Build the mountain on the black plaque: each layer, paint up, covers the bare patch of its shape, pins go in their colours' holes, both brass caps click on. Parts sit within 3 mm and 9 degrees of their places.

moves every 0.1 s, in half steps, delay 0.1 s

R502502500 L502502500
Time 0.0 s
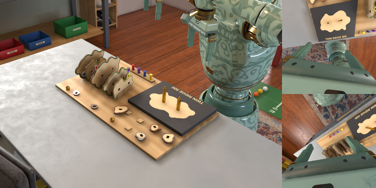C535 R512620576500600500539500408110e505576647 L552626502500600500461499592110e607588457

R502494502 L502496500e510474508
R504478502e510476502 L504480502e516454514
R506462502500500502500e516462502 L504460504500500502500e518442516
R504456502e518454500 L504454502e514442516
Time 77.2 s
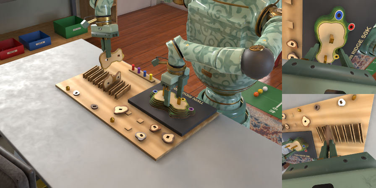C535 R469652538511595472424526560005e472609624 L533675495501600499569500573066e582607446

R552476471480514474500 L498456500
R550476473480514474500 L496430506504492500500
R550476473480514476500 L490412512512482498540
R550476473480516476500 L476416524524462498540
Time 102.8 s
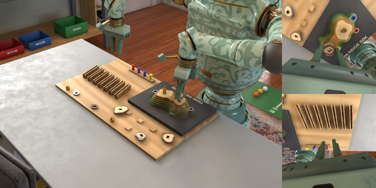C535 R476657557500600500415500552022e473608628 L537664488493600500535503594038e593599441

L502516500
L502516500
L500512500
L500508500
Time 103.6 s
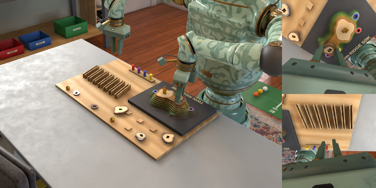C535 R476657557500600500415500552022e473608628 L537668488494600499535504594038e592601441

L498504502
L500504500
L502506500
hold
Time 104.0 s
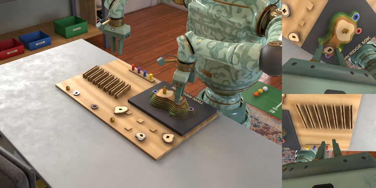C535 R476657557500600500415500552022e473608628 L537668488494600499535504594038e592601441

hold
L502502500
hold
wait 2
R494508482500502500500 L500510500500500492500
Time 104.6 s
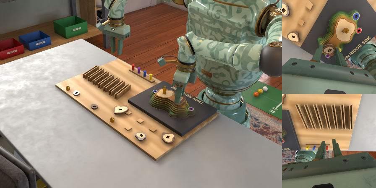C535 R476657557500600500415500552022e473608628 L537668488494600499535504594038e592602441

R489516458500504500523 L500518500500500486510
R477528426500508500500 L500516500500500488500
R467534400500512500500 L500504500
R464538383500514502500 L502484498
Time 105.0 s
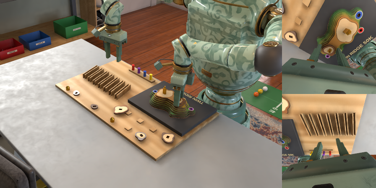C535 R472661546500600500417500556045e471610620 L537671488501600499535501594048e589602442

R464540379500514502500 L508468494
R464542379498514502500 L526458476
R464540379498512502500 L547456457
R464540381498512502500 L569468437
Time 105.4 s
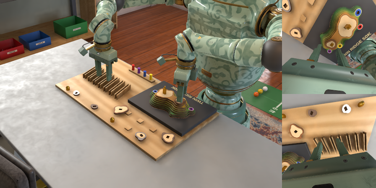C535 R464669521500600501423500564045e471614595 L540663485501600499535501594048e593598441

R466540388498512502500 L581484423
R475536416498510502500 L589492415500500500500
R485526448498506504500 L589492413
R492514478 L589490415500500500500
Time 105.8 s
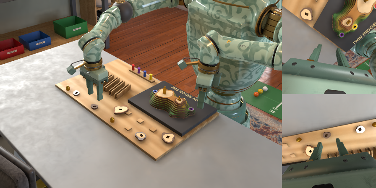C535 R458677500500600501428499569045e481617569 L557659469500600500535500594048e616597435

R496504494 L589492417
L589494417
L583494419
R500502500 L565494437
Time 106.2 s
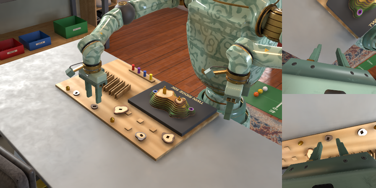C535 R457677499499600500428499570045e483617565 L576657452499600500535500594048e644600437

L543498459
L520500480
hold
hold
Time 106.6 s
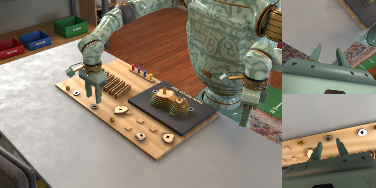C535 R457678499499600500428499570045e483617566 L583656444500600500535500594048e656603441

hold
R500510500
R500518500500498500500
R502532500500496498500
R502540502500496498500
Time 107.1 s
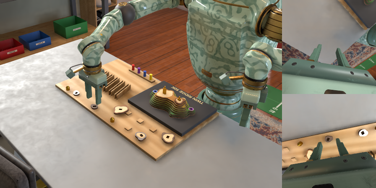C535 R457679498499600500428499569045e484618565 L583656444500600500535500594048e655602441

R500536502
R500526502500498500500
R500514500
R500506500500498502460
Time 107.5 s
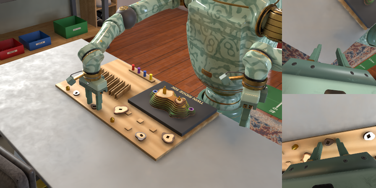C535 R457686499500600501426500568045e485622564 L583656444500600500535500594048e655602441

R500502500500500502460
R500500500500500500469
hold
R502498500
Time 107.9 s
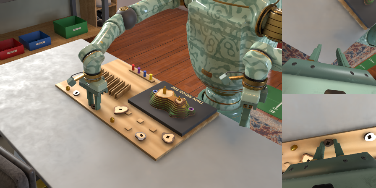C535 R457687499499600501426499567030e485622564 L583656444500600500535500594048e655602441

R508488500500494500500
R518474498500486500500
R546464497500464502500
R574462495500442502500
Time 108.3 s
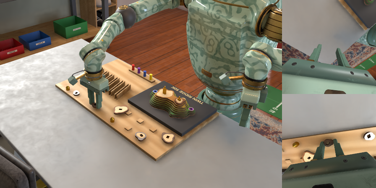C535 R459684498499600500423499564030e484621565 L583656444500600500535500594048e655602441

R596466491502426502500
R606470489502418502500
R610472489502414500500
R610474491504414500500
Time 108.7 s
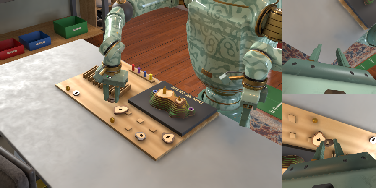C535 R480676496496600500401496512030e481614568 L583656444500600500535500594048e655602441

R608474489504414502500
R610474487504416502500e518472466
R608472489504416500500
R608472489504416500500
